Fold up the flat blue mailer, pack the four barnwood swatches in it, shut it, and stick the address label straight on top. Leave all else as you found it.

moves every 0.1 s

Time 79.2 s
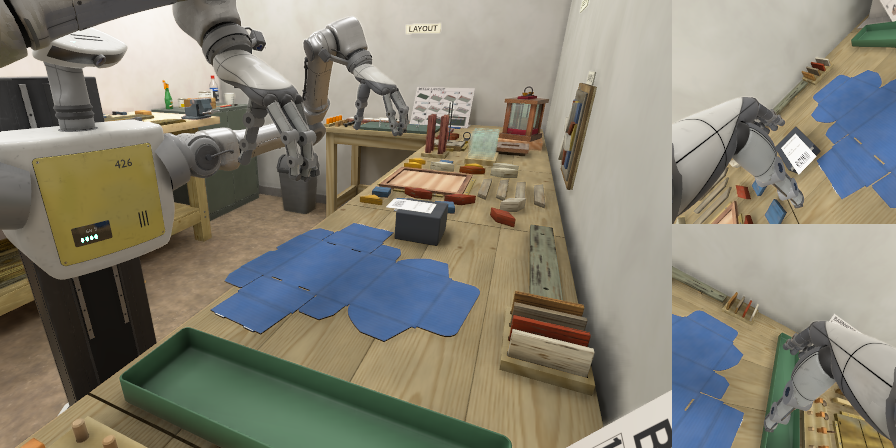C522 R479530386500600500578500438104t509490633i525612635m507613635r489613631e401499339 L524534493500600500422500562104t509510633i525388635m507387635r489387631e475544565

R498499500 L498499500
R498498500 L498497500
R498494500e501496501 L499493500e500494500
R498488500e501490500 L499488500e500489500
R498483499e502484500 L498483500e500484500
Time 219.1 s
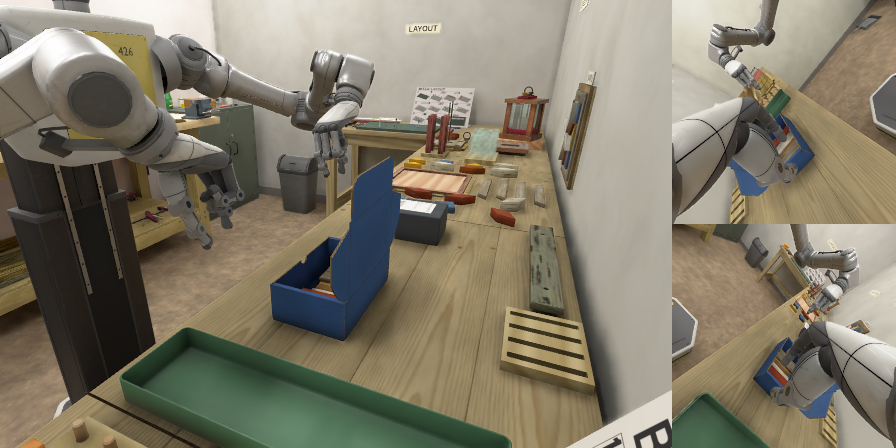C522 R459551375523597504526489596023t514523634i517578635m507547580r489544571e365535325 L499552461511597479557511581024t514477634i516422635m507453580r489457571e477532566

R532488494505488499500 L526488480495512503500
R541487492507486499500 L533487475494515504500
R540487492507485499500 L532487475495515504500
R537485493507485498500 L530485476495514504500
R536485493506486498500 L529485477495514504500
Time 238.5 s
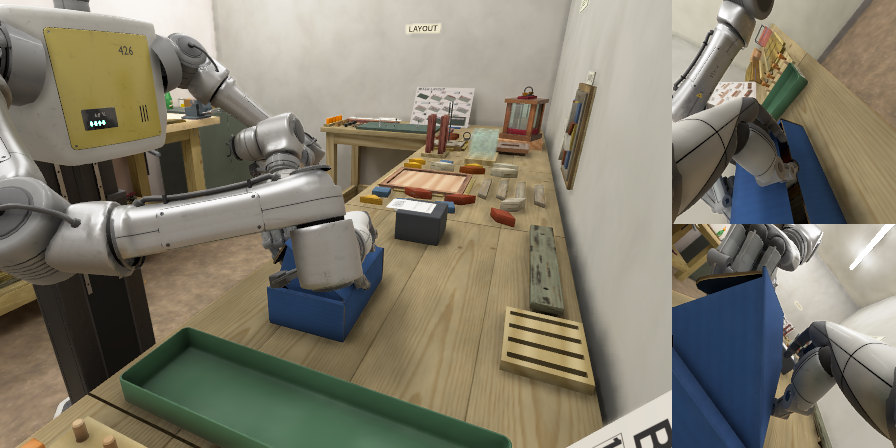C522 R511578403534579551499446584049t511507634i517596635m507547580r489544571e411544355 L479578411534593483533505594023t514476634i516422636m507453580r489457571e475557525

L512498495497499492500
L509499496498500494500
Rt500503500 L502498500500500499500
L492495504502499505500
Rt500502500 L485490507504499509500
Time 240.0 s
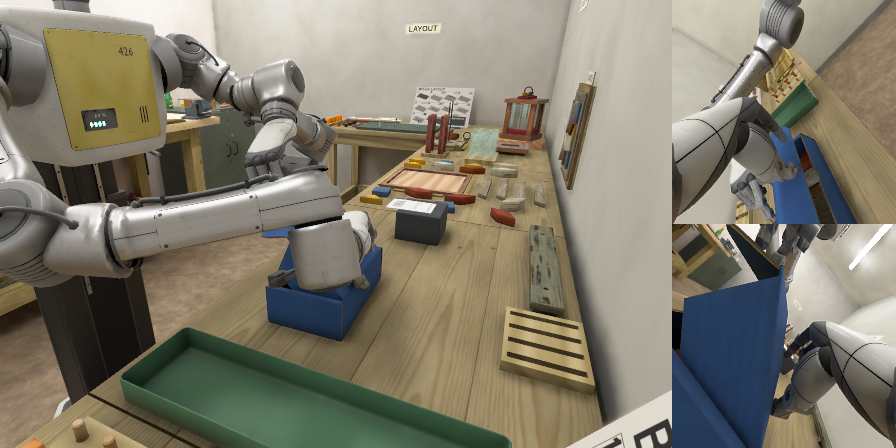C522 R511578403534579551500446584049t511506634i517596635m507547580r489544571e410545354 L474556413524596488532504595023t514476635i516421636m507453580r489457571e484545520

Rt500499500 L510498496
hold
hold
hold
R499499500
L499500500
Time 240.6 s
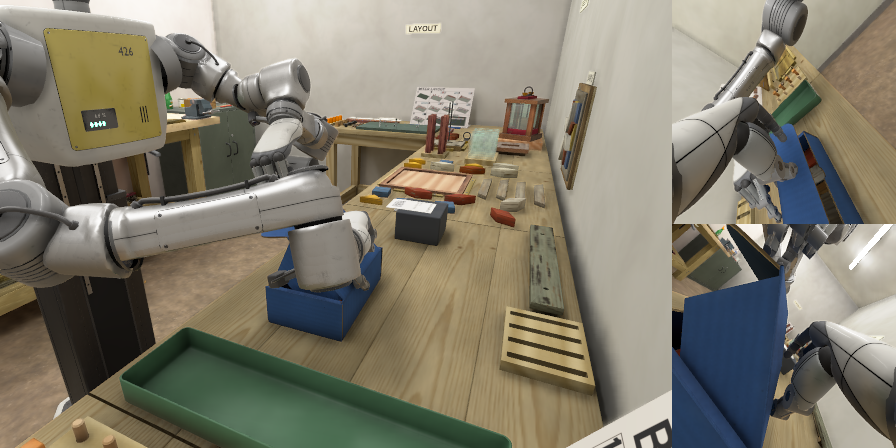C522 R511578403534579551500446584050t511505634i517596635m507547580r489544571e410545354 L477556411524596488532504595023t514476635i516421636m507453580r489457571e485544519

R499499501 L502505498500498499500
R499498502501499500500 L505510497499497498500
L503512498498499497500
R499499502 L501513500498500495500
L500514500497500493500
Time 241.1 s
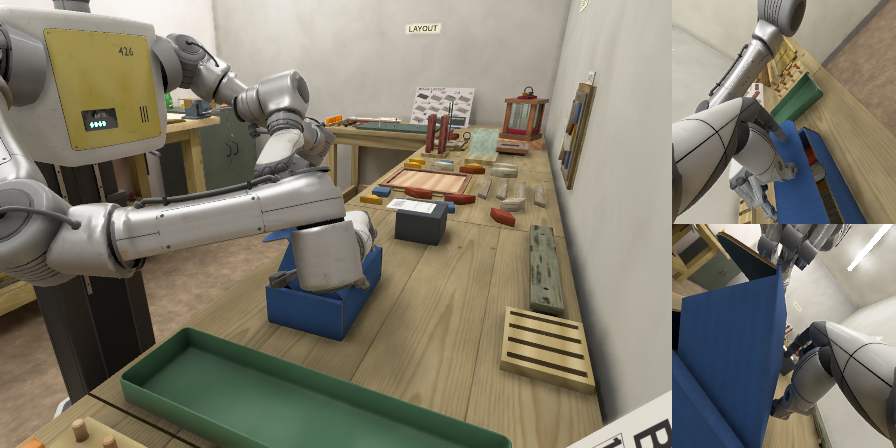C522 R511578404534579552499445584050t511505634i517596635m507547580r489544571e411545355 L479561410529595486530505595023t514476634i516421636m507453580r489457571e482548520

L501515500497500492500
L503515499497500491500
L504514499497500491500t500501499
Rt500501500 L506513498497500492500i499500500
L508512498497500494500
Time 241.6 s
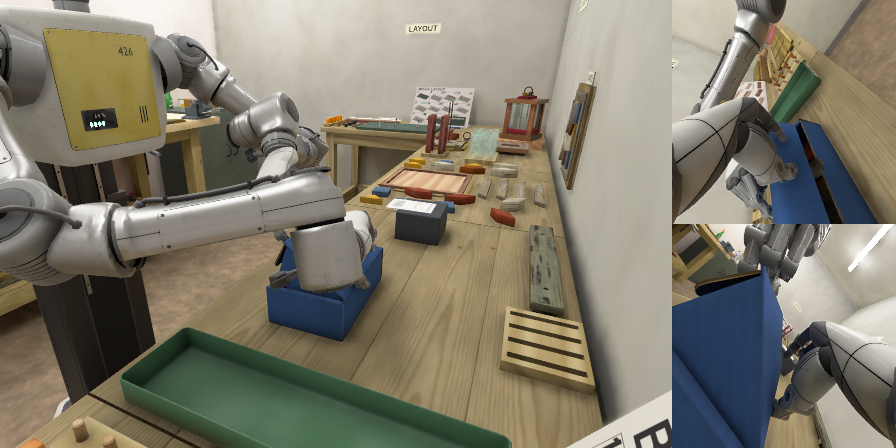C522 R511578404534579552499445584051t511505634i517596635m507547580r489544571e411544355 L481568409543588481531505595023t514477634i517422635m507453580r489457571e478554523

L506507499
L503503500500499498500t500500501
Rt500502500 L502500500500499499500
L501500500
R498499501500500500500
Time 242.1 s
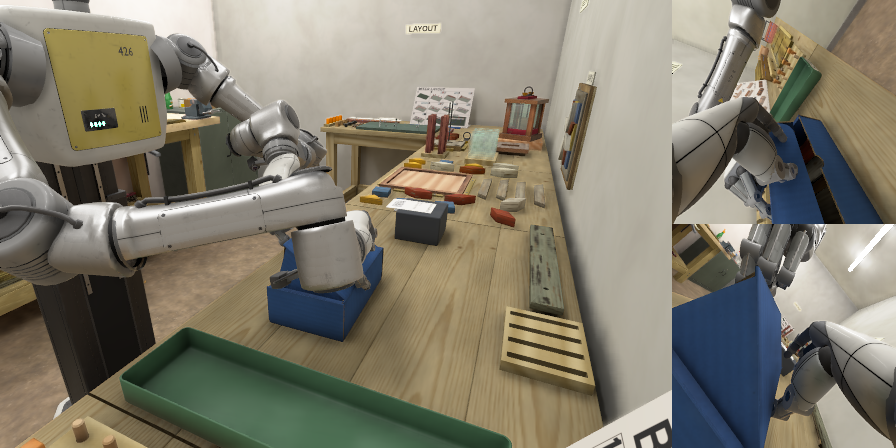C522 R511578404534579552498445584051t511505634i517596635m507547580r489544571e411544355 L483570409546587479531506595024t514477634i517422635m507453580r489457571e476556524

R498500501498498500500t500502500 L501502500i499500500
R498500501495496501500 L500504500
R498500502494495501500t500503500 L500505501
R498500501494495501500 L500506501
R497500501494495501500 L499508501
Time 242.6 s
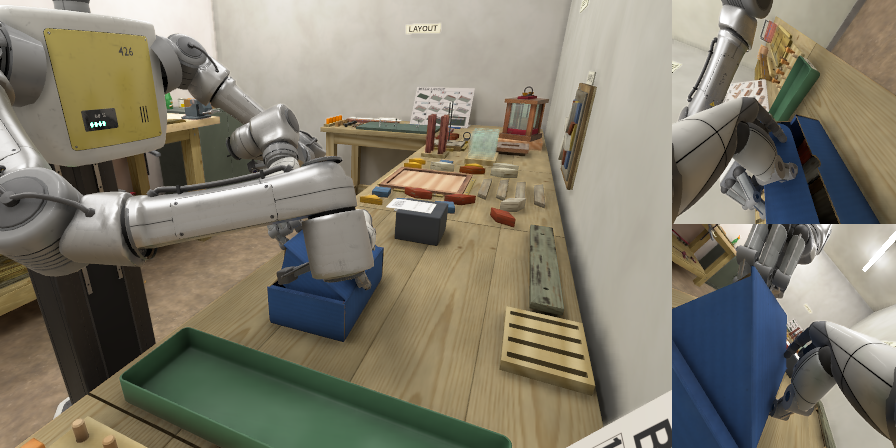C522 R510579404530583548492452587050t511505634i517596635m507547580r489544571e415541356 L483572409546586479531506595023t514477635i516423635m507453580r489457571e476557524

R497500501495496501500 L497509502i499499500
R498500502495497501500 L496508502
R498500502495497501500 L496508502
R497501502495496501500e509490504 L497506501
R498501502495496501500 L496504502
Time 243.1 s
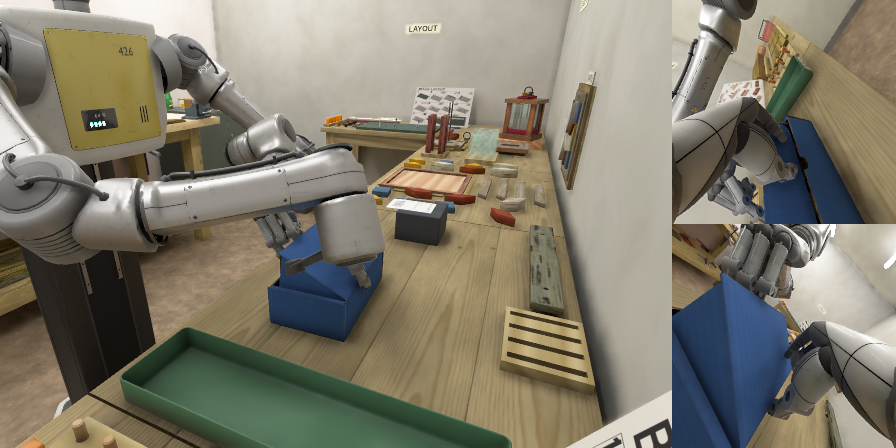C522 R510580404525587543487459590050t511506634i515596635m507547580r489544571e418537357 L481577410546587479531506595024t514477635i516422635m507453580r489457571e473560526

R498501501495496500500i501500501 L490500504
R498502502494496500500t500501501 L485496509500499500500
R498503503493496500500t500500501 L489491519499495504500
R498503503491497499500t500499500i502496500 L498488529499490507500
R498504503490498499500t500499499i502494500 L508485537499487510500i501500500
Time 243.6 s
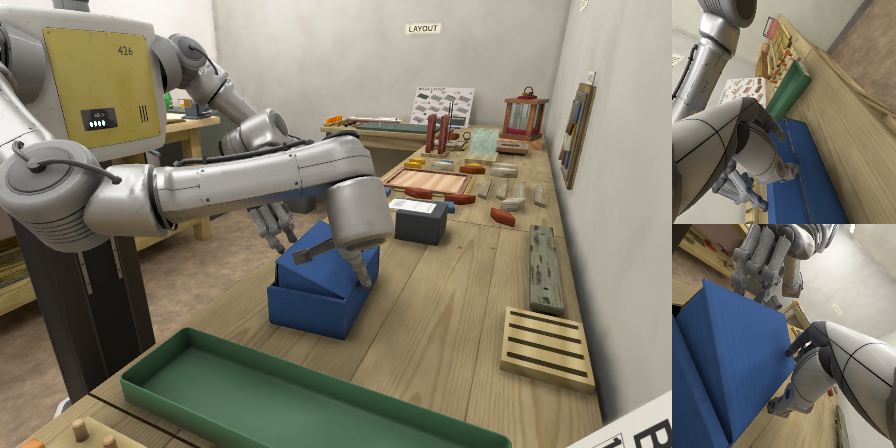C522 R509580404522591536481468593051t511507635i515601635m507547580r489544571e421534358 L476575416543588481525508596024t514477635i516422635m507453580r489457571e470562531

R498504502490498499500i502494500 L515484542498484512500
R498504502491498499500t500499500i502493501 L522485541498483511500e494497532
R498504501491499498500i502493501 L528487537498483509500
R498504500491500498500i502492501 L536489531498484508500
R498504500492500498500 L541492526498484506500
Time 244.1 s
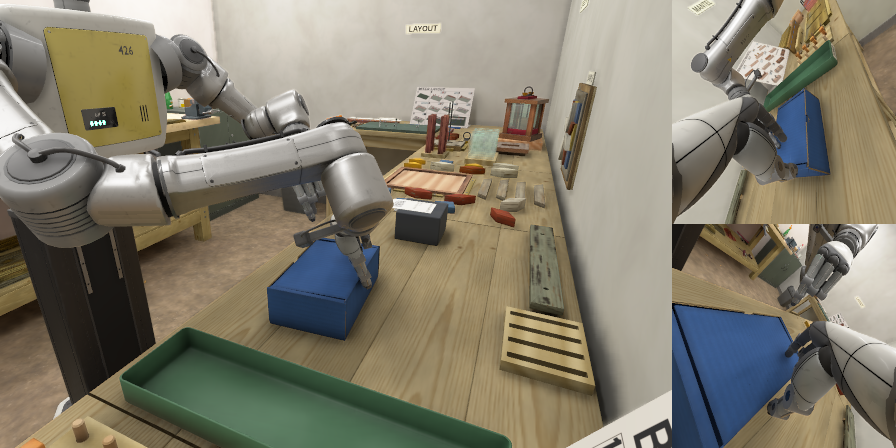C522 R509582405524595521478485596052t511505634i516599635m507547580r489544571e421532357 L490567439529595488491515598024t514477635i517422635m507453580r489457571e468559548

R499503499495500499500i502491501 L543493523498484504500
R499502499i503491501 L544495523498483504500
R499490499498501501500i503490501 L542496525497484504500
R498475497497503501500 L537498529495484502500
R493466494497508503500i500499500e496482484 L528501536492483496500
